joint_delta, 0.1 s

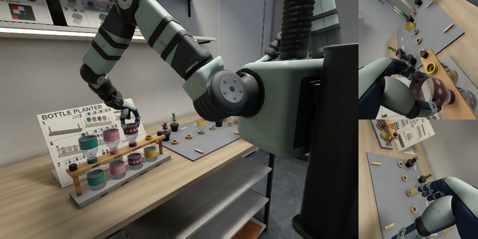R joints 170 -9 -46 121 -69 -34 -42, 389 -235 1133, 1 0 -100, 64 76 1, 81, tips 13 -10 103, 18 89 104, 3 90 105, -11 90 102. L joints 153 25 -40 104 -47 -37 -73, 430 376 1000, 2 2 -100, -54 84 1, 48, tips 16 -9 105, 19 -69 105, 5 -70 105, -8 -36 47. Torso joints 711. Base. Camera -284 471 1218, 88 -38 -28, -41 -91 -5

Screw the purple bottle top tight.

L498501501496499495499502t500501500i500499500m500498500r500500500 B500500500
